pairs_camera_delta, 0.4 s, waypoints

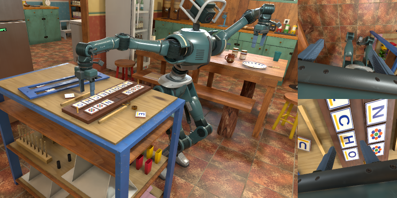R -307 -38 1092, -6 90 44, 84 28 -47, 60. L 689 -344 1388, -7 90 43, -74 25 -63, 110. Base. Camera 557, 7 -90 -43

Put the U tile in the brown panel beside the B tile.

R: position x=+0 y=+0 z=+0 | base forward=-4 left=-2 turn_left=-1.3
